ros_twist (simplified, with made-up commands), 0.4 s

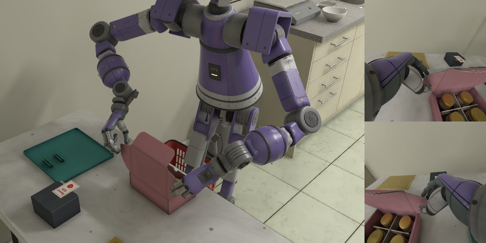R 433 -156 157, 23 64 -74, 95 -31 3, 25, tips 15 27 124, 23 67 125, 6 67 125, -10 40 66. L 495 126 156, -5 -67 -74, -99 11 -3, 25, tips 15 -27 124, 23 -67 125, 6 -67 125, -10 -40 66. Base. Camera 1358 671 1054, -72 -44 -54, -54 84 2

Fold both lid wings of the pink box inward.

right_twist: {linear: {x: 0.000, y: 0.009, z: 0.001}, angular: {x: 0.00, y: 0.00, z: -0.02}}
right_gripper: {position: 0.022}
right_thumb: {thumb_x: 0.001, thumb_y: 0.006, thumb_z: 0.000}
right_index: {index_x: 0.000, index_y: -0.007, index_z: -0.001}
right_middle: {middle_x: 0.000, middle_y: -0.006, middle_z: -0.001}
right_ring: {ring_x: 0.000, ring_y: 0.000, ring_z: 0.000}
left_twist: {linear: {x: -0.002, y: -0.008, z: 0.002}, angular: {x: 0.00, y: 0.00, z: 0.02}}
left_gripper: {position: 0.023}
left_thumb: {thumb_x: 0.000, thumb_y: -0.006, thumb_z: 0.000}
left_index: {index_x: 0.000, index_y: 0.003, index_z: 0.000}
left_middle: {middle_x: 0.000, middle_y: 0.005, middle_z: 0.000}
left_ring: {ring_x: 0.000, ring_y: 0.000, ring_z: 0.000}
cmd_vel: {linear: {x: 0.000, y: 0.000}, angular: {z: 0.000}}
